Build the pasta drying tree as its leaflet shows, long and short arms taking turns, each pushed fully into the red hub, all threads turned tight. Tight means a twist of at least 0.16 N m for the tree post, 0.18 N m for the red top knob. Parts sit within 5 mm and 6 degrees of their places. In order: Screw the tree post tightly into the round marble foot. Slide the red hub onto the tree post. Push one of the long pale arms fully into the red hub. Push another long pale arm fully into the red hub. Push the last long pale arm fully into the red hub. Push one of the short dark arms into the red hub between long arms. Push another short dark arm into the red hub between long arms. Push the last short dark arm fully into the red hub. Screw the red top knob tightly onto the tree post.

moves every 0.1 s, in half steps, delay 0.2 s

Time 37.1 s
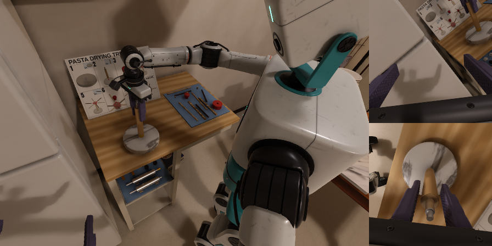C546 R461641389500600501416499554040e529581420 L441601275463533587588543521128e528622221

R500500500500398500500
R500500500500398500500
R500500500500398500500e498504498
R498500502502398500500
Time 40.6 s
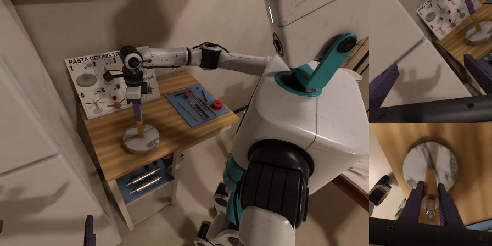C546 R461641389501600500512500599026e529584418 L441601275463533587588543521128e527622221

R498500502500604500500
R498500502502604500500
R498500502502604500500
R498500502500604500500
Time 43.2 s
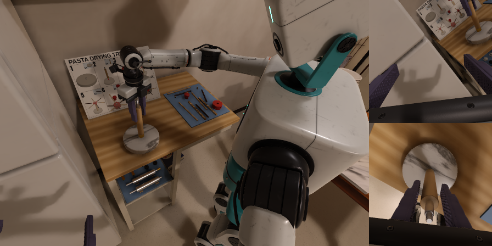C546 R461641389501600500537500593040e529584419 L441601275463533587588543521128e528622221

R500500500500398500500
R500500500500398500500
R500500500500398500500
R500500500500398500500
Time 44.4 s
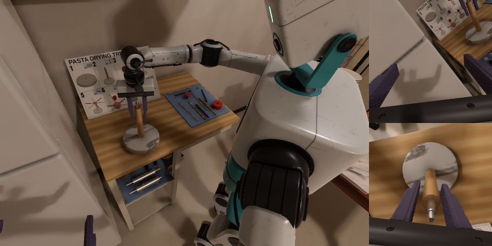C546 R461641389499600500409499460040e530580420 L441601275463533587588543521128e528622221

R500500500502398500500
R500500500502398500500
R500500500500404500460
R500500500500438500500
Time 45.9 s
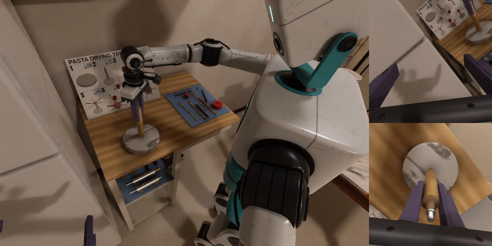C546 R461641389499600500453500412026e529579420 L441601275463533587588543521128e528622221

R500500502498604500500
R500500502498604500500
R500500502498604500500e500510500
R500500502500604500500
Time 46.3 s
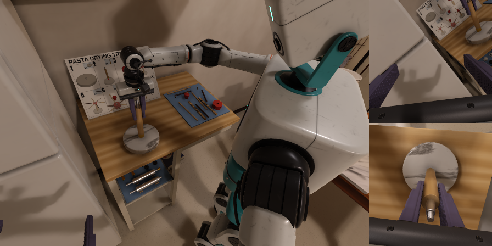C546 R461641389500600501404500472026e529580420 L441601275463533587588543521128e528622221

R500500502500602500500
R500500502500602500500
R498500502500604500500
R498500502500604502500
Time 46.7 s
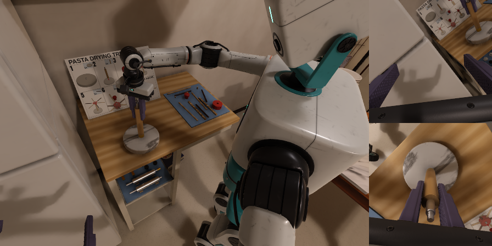C546 R461642389500600501412500548026e529581419 L441601275463533587588543521128e528622221

R498500502500604502500
R498500502500604502500
R498500502500604502500e500510500
R498500502500604502500
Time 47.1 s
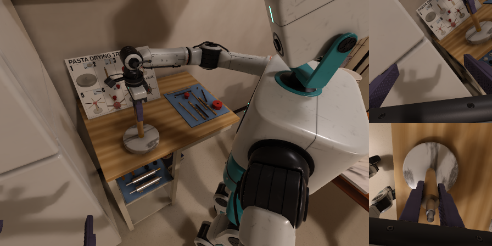C546 R461642389501600500472500596026e529582419 L441601275463533587588543521128e528622221

R498500502500604502500
R498500502500602500500
R498500502500602500500
R498500502502604500500
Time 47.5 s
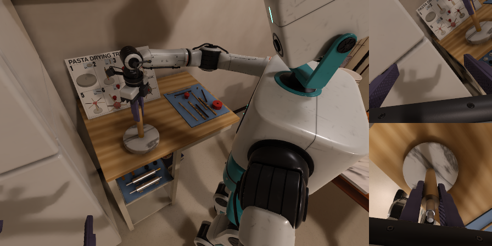C546 R461642389501600500549500587026e529584418 L441601275463533587588543521128e527622221

R498500502502604500500e501512496
R499500504502604500500
R499500504502604500500
R499500504502604500500
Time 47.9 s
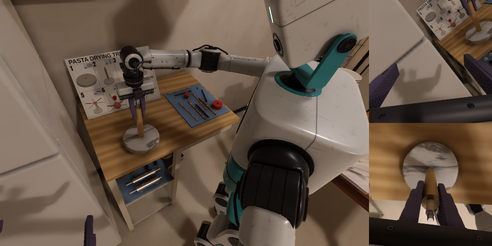C546 R461642389501600499596500527026e529586418 L441601275463533587588543521128e527622221

R499500504502596500514
R501500504500562500500
R501500504500528500500
hold
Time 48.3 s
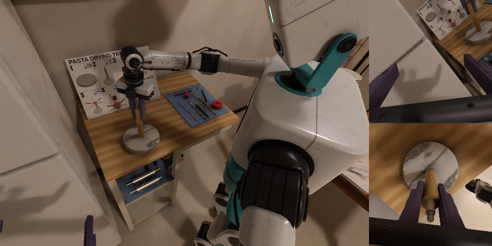C546 R461642389500600499590500457026e529587418 L441601275463533587588543521128e528622221

hold
hold
hold
R500500498
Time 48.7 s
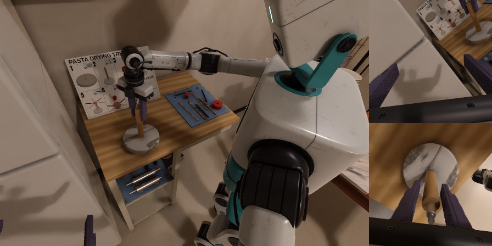C546 R461642389500600499587500451040e530588418 L441601275463533587588543521128e527622221

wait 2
R500500500500456500500
R500500500500414500500
R500500500500400500500
R500500500502400500500
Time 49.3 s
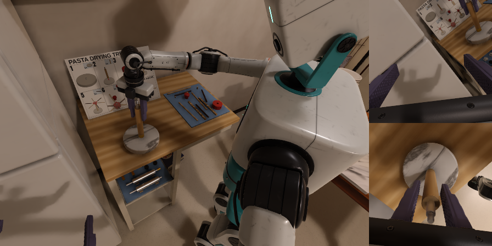C546 R461642389500600499598500481040e529586418 L441601275463533587588543521128e527622221

R500498500500400500500
R500500500500398500500
R500500502500398500500
R500500500500400500500
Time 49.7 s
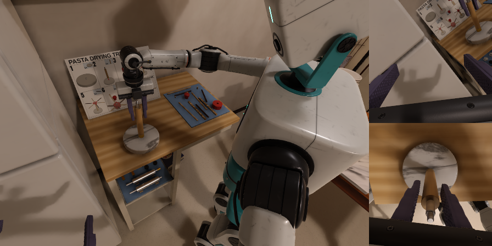C546 R461642389501600500583499555040e529584418 L441601275463533587588543521128e528622221

R500500500500400500500e502500502
R500500500500398500500
R500500500500398500500
R498500500498400500500
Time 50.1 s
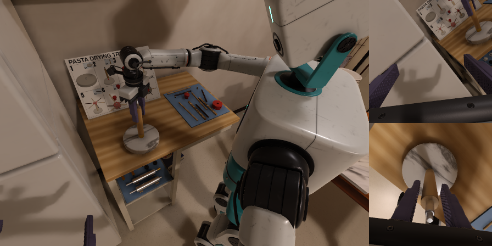C546 R461642389501600501521499598040e529583418 L441601275463533587588543521128e528622221

R500500500498400500500
R500500500500400500500
R500500500500398500500
R500498500500398500500
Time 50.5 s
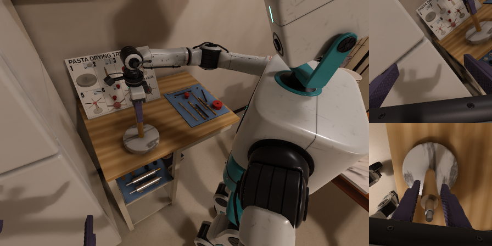C546 R461642389500600501447500585040e529582419 L441601275463533587588543521128e528622221

R500498500500400500500
R500500500500400500500
R500502500500400500500
R500500500500398500500
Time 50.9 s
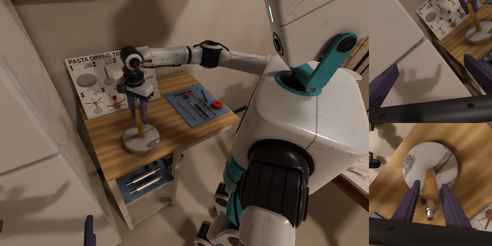C546 R461642389500600501403500523040e529580420 L441601275463533587588543521128e528622221

R500500500500398500500
R500500500500400500500
R498500500500400500500
R498500500500400500500
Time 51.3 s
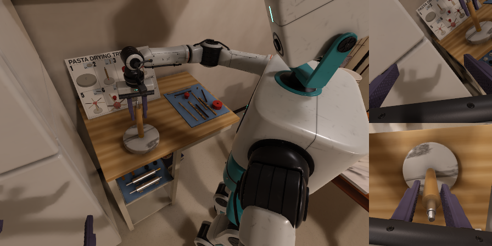C546 R461642389499600500414500448040e530579420 L441601275463533587588543521128e528622221

R500500500500398500500
R502500500500406500460e500506500
R500500500500440500500
R500500500500474500500
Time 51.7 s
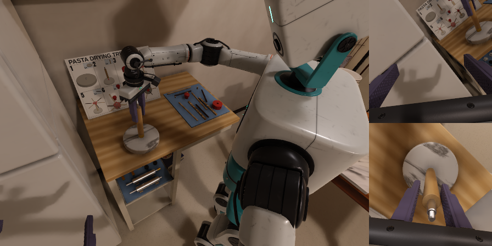C546 R461642389499600500473499404040e530579421 L441601275463533587588543521128e528622221

R500500500
hold
hold
R500500502500500500500
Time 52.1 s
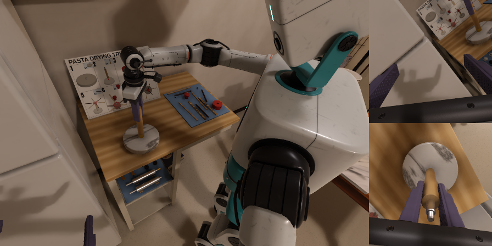C546 R461642389499600500485500401026e530579420 L441601275463533587588543521128e528622221

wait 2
R500500502500546500500
R500500502500590500500
R500500502500606500500
R500500502500606500500
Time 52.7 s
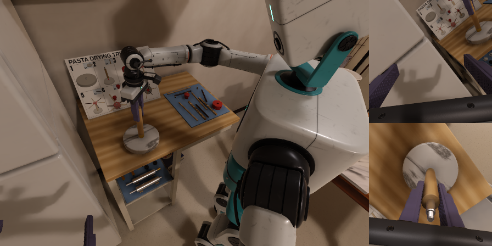C546 R461642389499600500453500412026e529579420 L441601275463533587588543521128e528622221

R500500502500606500500
R500500502500606500500
R500500502500606500500
R500500502500606500500
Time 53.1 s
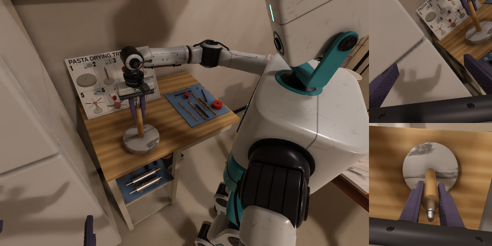C546 R461642389500600501404500473026e529580420 L441601275463533587588543521128e528622221

R500500502500606500500
R500500500500606500500
R498500500500606500500
R498500502500604500500
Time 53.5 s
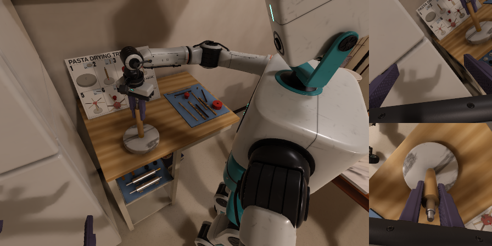C546 R461642389500600501414500552026e529581419 L441601275463533587588543521128e528622221

R498500502500604500500
R498500502500606500500e500510498
R498500502500606500500
R498500502500606500500
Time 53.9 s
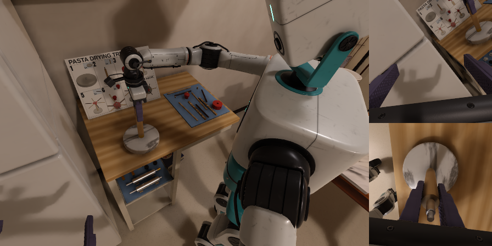C546 R461642389501600500478500598026e529582419 L441601275463533587588543521128e528622221

R498500502500606500500
R498500502500606500500
R498500502500606500500
R498500502500606500500
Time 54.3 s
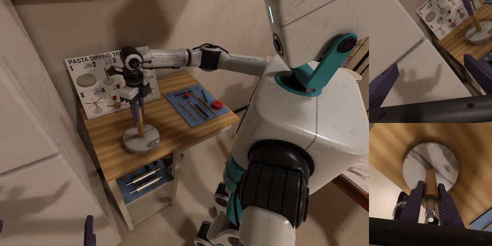C546 R461642389501600500555500583026e529584419 L441601275463533587588543521128e527622221

R498500502500606500500e499514496
R499500504500604500500
R499500504500596500500
R498500502500586500500
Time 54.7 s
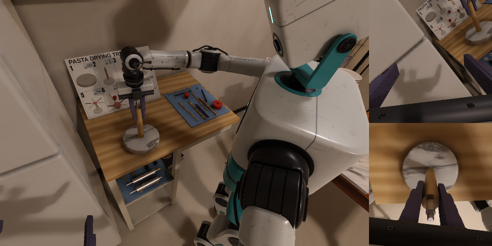C546 R461642389500600499598500518027e529586418 L441601275463533587588543521128e527622221

R500500502500580500500
R500500500500580500500
R498500500500580500500
R498500498500576500500
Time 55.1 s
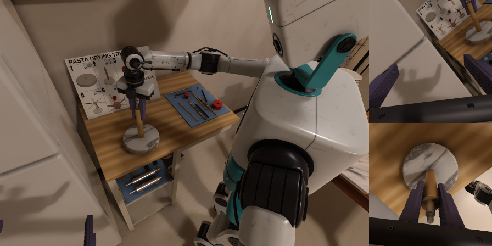C546 R461642389500600500591500458027e529587418 L441601275463533587588543521128e527622221

R498500500500548500500
R498500500500518500500
hold
hold
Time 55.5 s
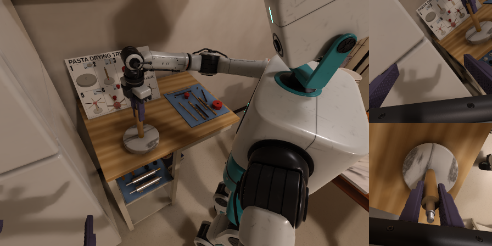C546 R461642389500600500570500429027e529588418 L441601275463533587588543521128e527622221

R498500500500502500523
hold
hold
hold
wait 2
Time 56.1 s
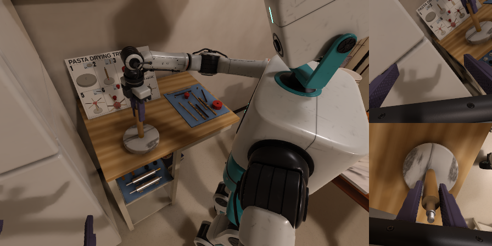C546 R461642389500600500569500428050e529588418 L441601275463533587588543521128e527622221

hold
hold
R517498515
R535494532
R554492551
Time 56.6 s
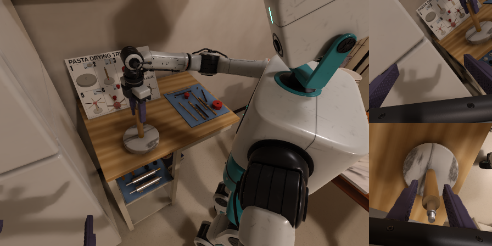C546 R462642390500600500570500428050e530589419 L441601275463533587588543521128e527622221

R568492560502496498507
R579500564503492495500
R587506563507490493514e561488574
R593512562510488490500e565468573
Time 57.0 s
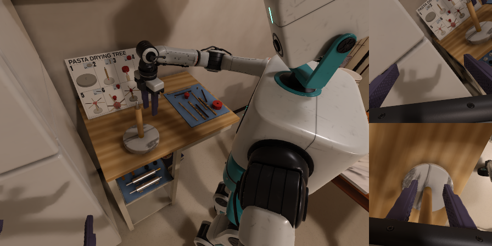C546 R476640403500600501572501430050e541592435 L441601275463533587588543521128e527622221

R595514561510488488521e565466565
R595518559510486488500e565478555
R595516559510486490506e568474550
R595516559510486490500e574482545
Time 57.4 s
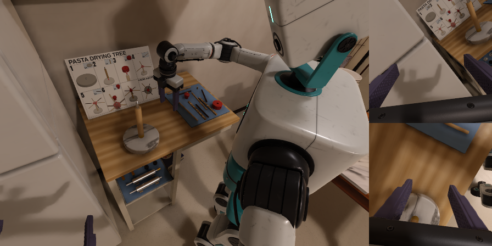C546 R497643416506599510578502437071e556586450 L441601275463533587588543521128e528622221

R593518562510486490503e572490537
R593520560510486488500e575498533
R591518560510486490500
R591520560513486492500
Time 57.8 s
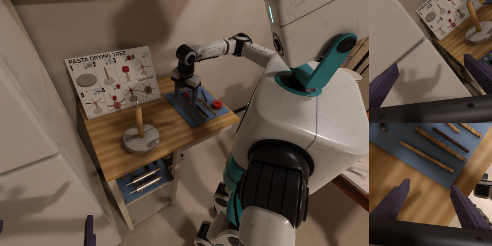C546 R517647430511598519584501446080e573584459 L441601275463533587588543521128e527622221

R593522560513486492500
R590522558513486492500
R590522558513486492503
R591522560513486493500
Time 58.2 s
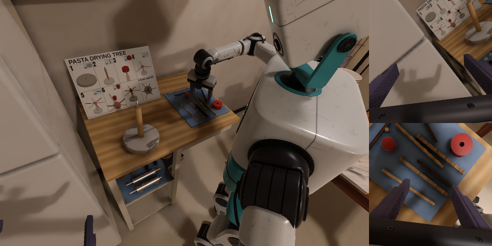C546 R538652443513595529590501456080e592583463 L441601275463533587588543521128e528622221

R588522559513488493500
R577528553511488494500
R565536543509490494500
R544542528506494497500
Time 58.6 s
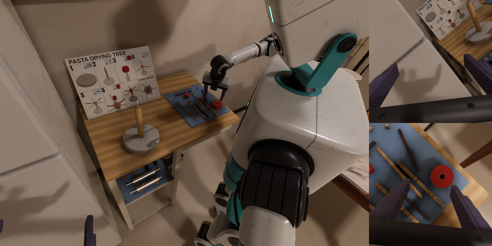C546 R556658456514591539594500466083e613582462 L441601275463533587588543521128e528622221

R523544514504496497500
R509534506
R500522502
R500512500
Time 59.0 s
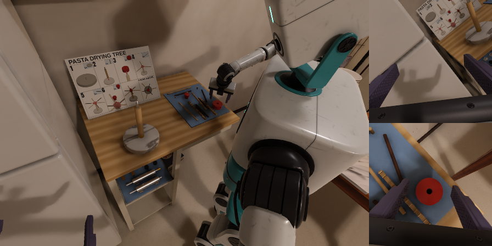C546 R563666460514590542595499469083e618583461 L441601275463533587588543521128e528622221

hold
hold
hold
R500514498500500502496
R501528496
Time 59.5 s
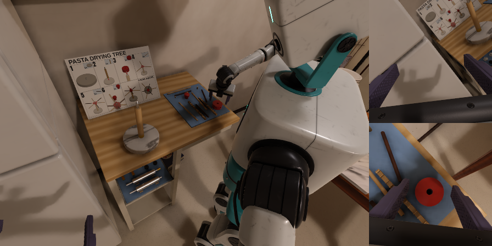C546 R563668460514590542595499469083e618583461 L441601275463533587588543521128e528622221

R501532496
R500528498
R500522500e490502502
R500514500
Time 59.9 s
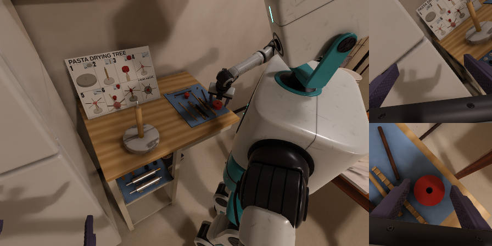C546 R563674460514590542595500469079e616585461 L441601275463533587588543521128e528622221

hold
hold
R500500500500500500460
R500500500500500500460
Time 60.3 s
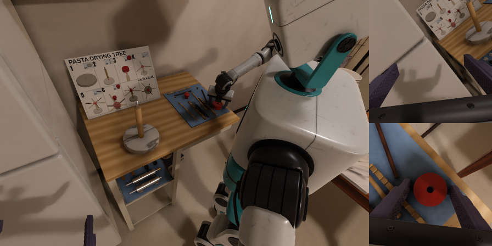C546 R563676460514590542595500469079e615585462 L441601275463533587588543521128e528622221

R500500500500500500460
R500500500500500500460
R500500500500500500490
R500500500500500500490
R500500500500500500490
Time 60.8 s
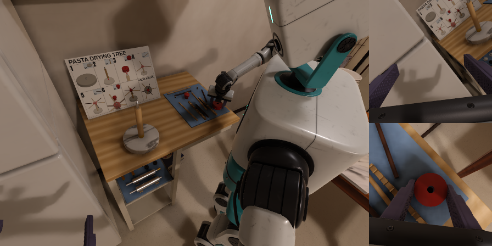C546 R563676460514590542595500469059e615585462 L441601275463533587588543521128e527622221

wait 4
R500478500
R500452500
R498428498
R493414495500496498500
R472422483500484498500
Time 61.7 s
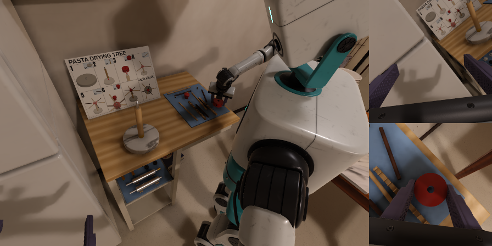C546 R563666459513590542595501469059e618582461 L441601275463533587588543521128e527622221

R450440471500472500500
R438452463500464500500
R436460461500462498500
R434464462500464500500e443496509
